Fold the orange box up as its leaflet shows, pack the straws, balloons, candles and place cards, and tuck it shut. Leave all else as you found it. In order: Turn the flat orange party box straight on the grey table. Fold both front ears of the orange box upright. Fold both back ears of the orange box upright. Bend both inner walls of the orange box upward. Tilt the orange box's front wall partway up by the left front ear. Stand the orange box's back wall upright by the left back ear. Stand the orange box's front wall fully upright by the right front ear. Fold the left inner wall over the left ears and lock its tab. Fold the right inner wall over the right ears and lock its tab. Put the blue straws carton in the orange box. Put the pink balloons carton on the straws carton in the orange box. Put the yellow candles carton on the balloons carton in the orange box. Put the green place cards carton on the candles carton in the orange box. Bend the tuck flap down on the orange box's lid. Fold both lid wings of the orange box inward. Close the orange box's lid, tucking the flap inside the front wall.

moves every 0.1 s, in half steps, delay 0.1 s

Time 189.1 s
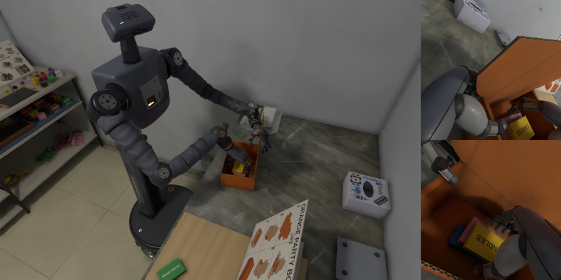C542 R527733462500600500597500476076t515501625i521593625m504592625r487592622l473592608e445688412 L550723485452525416412485545059t516490624i521417625m504416626r487416621l472414609e486697579

hold
R502490501r501500500l499503499
R502450501
R501414492e519468481
R493410466500504500500e510466465
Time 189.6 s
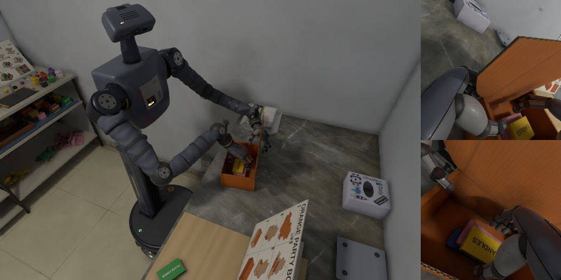C542 R527723462500600500597500476076t515501625i521592625m504592625r488592622l472593608e447685410 L550723485452525416412485545059t516490624i521417625m504416626r487416621l472414609e486697579

R485430438499510502500e490474454
R478464415499514502500e469484447
R475488401500516500500e453490440
R470502395502516501500
R472500396500516500500
